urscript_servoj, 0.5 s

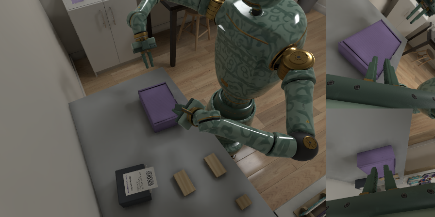R joints 115 57 -103 103 -73 68 113, 522 -174 132, 6 63 -77, -100 10 1, 16. L joints 85 54 -71 104 -81 62 -36, 532 113 124, 11 -81 -58, -87 -36 34, 15. Torso joints 240. Base. Camera 780 513 799, -24 -52 -82, -89 46 -3
servoj([2.0131, 0.9976, -1.7906, 1.7979, -1.2817, 1.1927, 1.9661]) # right
rq_move(219) # right
servoj([1.4786, 0.9340, -1.2389, 1.8208, -1.4155, 1.0821, -0.6240]) # left
rq_move(219) # left
set_torso([0.240])
set_base([0.000, 0.000, 0.0000])

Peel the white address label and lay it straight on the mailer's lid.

servoj([2.0133, 0.9974, -1.7910, 1.7984, -1.2825, 1.1924, 1.9671]) # right
servoj([1.2784, 1.1658, -1.1126, 1.9470, -1.1804, 0.8199, -0.2960]) # left
rq_move(206) # left
set_base([0.000, 0.000, 0.0001])
